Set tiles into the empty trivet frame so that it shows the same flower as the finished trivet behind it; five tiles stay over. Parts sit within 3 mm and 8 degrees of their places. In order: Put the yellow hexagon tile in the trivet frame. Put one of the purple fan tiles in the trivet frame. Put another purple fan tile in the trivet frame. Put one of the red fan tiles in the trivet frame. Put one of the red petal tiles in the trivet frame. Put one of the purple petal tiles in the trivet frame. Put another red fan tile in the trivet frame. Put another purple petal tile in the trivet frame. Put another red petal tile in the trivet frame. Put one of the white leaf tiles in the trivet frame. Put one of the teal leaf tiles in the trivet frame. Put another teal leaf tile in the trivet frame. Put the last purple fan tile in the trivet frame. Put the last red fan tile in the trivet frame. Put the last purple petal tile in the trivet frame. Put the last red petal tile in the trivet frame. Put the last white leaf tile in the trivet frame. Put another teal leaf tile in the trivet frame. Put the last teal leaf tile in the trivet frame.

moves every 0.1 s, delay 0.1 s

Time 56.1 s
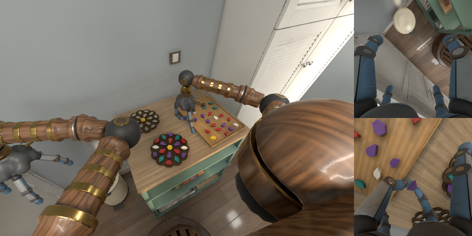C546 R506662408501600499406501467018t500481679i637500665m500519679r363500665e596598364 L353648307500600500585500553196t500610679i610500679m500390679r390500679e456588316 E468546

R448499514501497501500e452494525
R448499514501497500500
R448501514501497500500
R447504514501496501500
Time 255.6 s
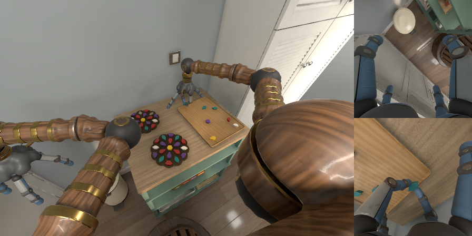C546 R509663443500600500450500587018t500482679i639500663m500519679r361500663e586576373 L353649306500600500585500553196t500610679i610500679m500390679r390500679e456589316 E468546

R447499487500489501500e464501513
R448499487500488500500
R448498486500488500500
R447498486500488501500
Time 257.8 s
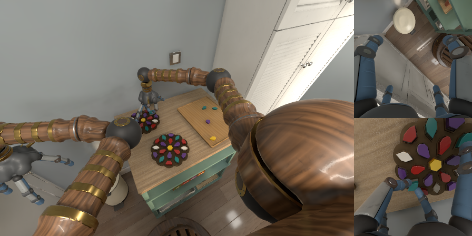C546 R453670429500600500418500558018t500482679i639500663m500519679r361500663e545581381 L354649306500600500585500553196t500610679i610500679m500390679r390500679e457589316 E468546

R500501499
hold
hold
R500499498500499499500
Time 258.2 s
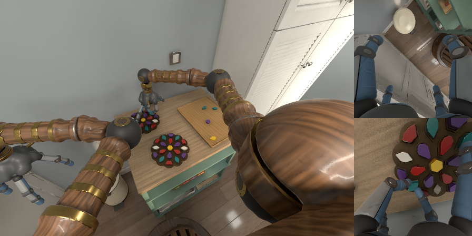C546 R453671429500600500418500558018t500482679i639500663m500519679r361500663e545582381 L354649306500600500585500553196t500610679i610500679m500390679r390500679e457589316 E468546

R501500498
R501501498500499500500
R500501499
R500500499
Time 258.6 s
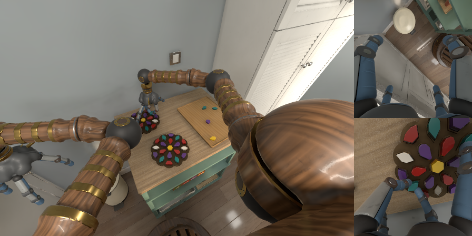C546 R453672429500600499418500557018t500482679i639500663m500519679r361500663e545582381 L354649306500600500585500553196t500610679i610500679m500390679r390500679e457589316 E468546

hold
hold
hold
Rt500501500m500498499
Rt500501500m500499500
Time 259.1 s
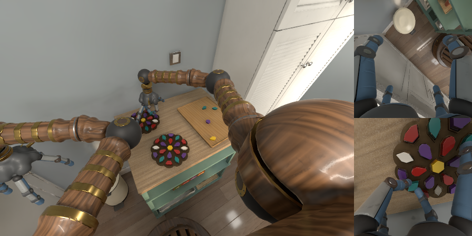C546 R453672429500600499417500557018t500482679i639500663m500519679r361500663e545582381 L354649306500600500585500553196t500610679i610500679m500390679r390500679e457589316 E468546

Rt500499500m500501500
Rt500498500m500502500
Rt500497500m500502500
Rt500497500m500503500
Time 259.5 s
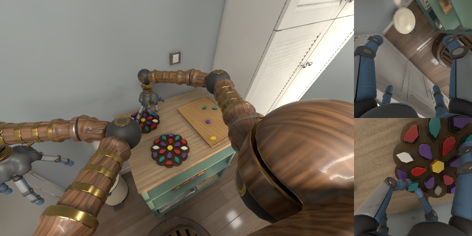C546 R453672429500600499417500557021t500481680i639500663m500521680r361500663e545582381 L354649306500600500585500553196t500610679i610500679m500390679r390500679e457589316 E468546

hold
Ri502500498m500500499r498500498
hold
Ri502500498
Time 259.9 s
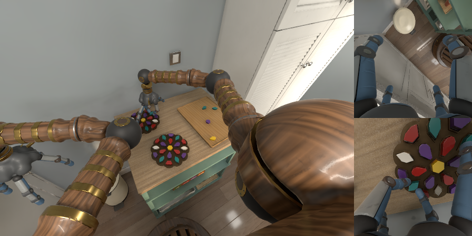C546 R453672429500600499417500557025t500478680i640500663m500523679r360500662e545582381 L354649306500600500585500553196t500610679i610500679m500390679r390500679e457589316 E468546

hold
hold
R500494498
R500485498
R499479499t500500499i502500499r498500499e497489501
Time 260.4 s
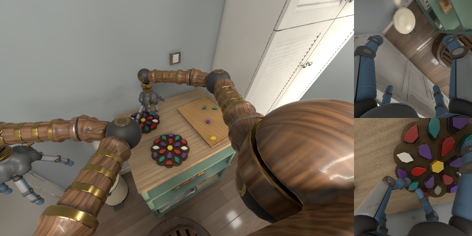C546 R453669429500600500417500556024t500478680i641500661m500522679r359500661e545581381 L354649306500600500585500553196t500610679i610500679m500390679r390500679e457589316 E468546

R499478499i503500498r497500498
R499483498i503500498r497500497
R500490499i502500498r498500498
R500495499
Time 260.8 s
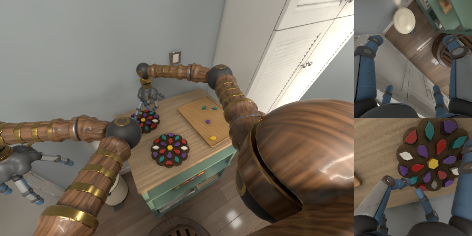C546 R453662429500600500417500556024t500478679i646500658m500522679r356500659e546577382 L354649306500600500585500553196t500610679i610500679m500390679r390500679e457589316 E468546

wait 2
Ri503500497
Ri503500497
Ri505500496m500506500r499500498
Ri505500496r512500509
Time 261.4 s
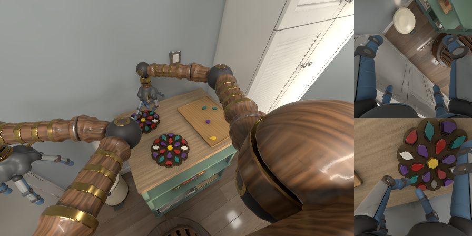C546 R453662429500600499417500557025t500478679i641500662m500523679r354500658e546577382 L354649306500600500585500553196t500610679i610500679m500390679r390500679e457589316 E468546

Rm500506500
Ri504500496m500504500r512500509
Ri504500496r513500508
Ri504500496r513500508
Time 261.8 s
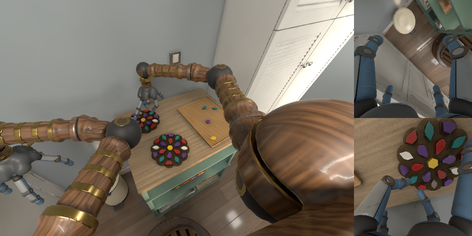C546 R453662429500600499417500557031t500478679i646500658m500529679r369500668e546577382 L354649306500600500585500553196t500610679i610500679m500390679r390500679e457589316 E468546

Rr513500507
Rr513500507
Rr514500506
Rr514500506
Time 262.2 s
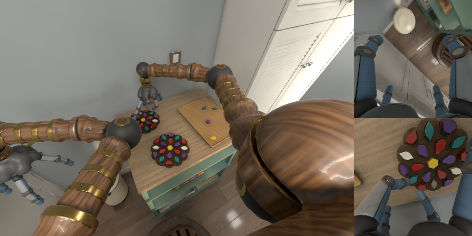C546 R453662429500600499417500557032t500478679i649500655m500530679r385500677e546577382 L354649306500600500585500553196t500610679i610500679m500390679r390500679e457589316 E468546

Rr514500505
Rr514500504
Rr514500504
R503500499500501500500r514500503
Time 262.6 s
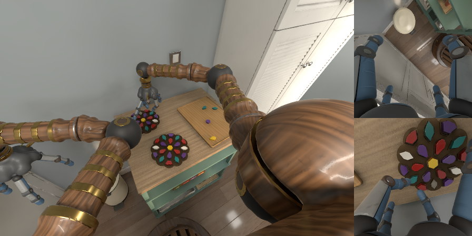C546 R453662429500600499417500557032t500478679i649500655m500530679r402500682e546577382 L354649306500600500585500553196t500610679i610500679m500390679r390500679e457589316 E468546

R508502499500502500500r514500503
R517503500500504500500r514500502
R528501502501507500500r515500502e521500499
R538499504501510500500r515500501e529498498
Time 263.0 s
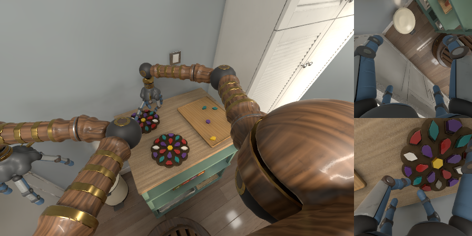C546 R461663430500600500421500562032t500478679i649500655m500530679r419500685e553577381 L354649306500600500585500553196t500610679i610500679m500390679r390500679e457589316 E468546

R546498505500511500500r515500501e535499496
R550499505499512500500r514500500e537501494
R550499505499513500500r514500499e537503492
R550499505500513500500r514500499e536502491
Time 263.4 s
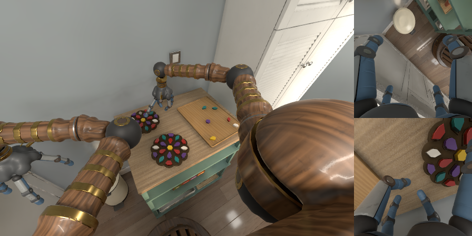C546 R481663432499600500434500575032t500478679i649500655m500530679r436500686e570576379 L354649306500600500585500553196t500610679i610500679m500390679r390500679e457589316 E468546

R550499505500512499500r514500498e534501490
R550499505500512499500r514500498e531500490
R550499505500513500500r514500497e532501488
R550498505500513500500r514500497e531500487
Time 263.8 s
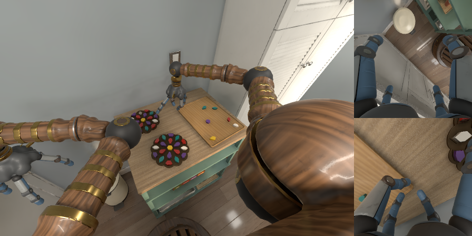C546 R504663435500600500450500586032t500478679i649500655m500530679r453500683e587576373 L353649306500600500585500553196t500610679i610500679m500390679r390500679e456589316 E468546

R550499504499512500500r514500496e528501487
R550499505499512499500r513500496e525502487
R550499505500513499500r513500495e525501486
R549499505500513500500r513500495e524500486
